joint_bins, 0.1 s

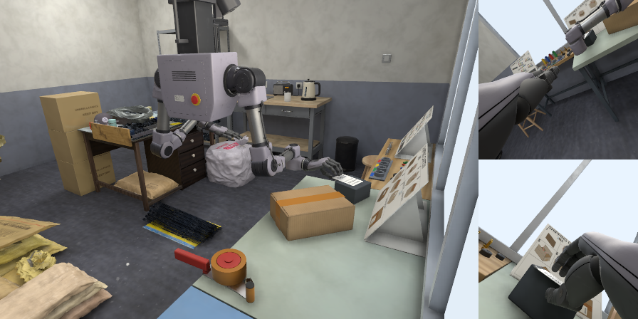R joints -5 10 95 98 93 -90, 359 -506 79, -3 -82 -58, -2 -58 82, 27, tips 15 26 124, 22 68 125, 5 68 125, -13 69 122, -33 69 109. L joints -11 11 132 56 -87 -48, 359 146 134, 11 -26 -96, -37 89 -28, 29, tips 55 -104 75, 30 -143 97, 5 -154 102, -20 -141 102, -45 -123 84. Torso joints 436. Base. Camera -947 -819 646, 78 52 -35, 54 -84 -3

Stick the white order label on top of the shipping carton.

128 128 128 128 128 128 49 128 128 128 128 128 128 128 128 128 128 128 128 128 128 128 128 128 128 128 128 128 78 128 128 128 128 128 128 128 128 128 128 128 128 128 128 128 128 128 128 128
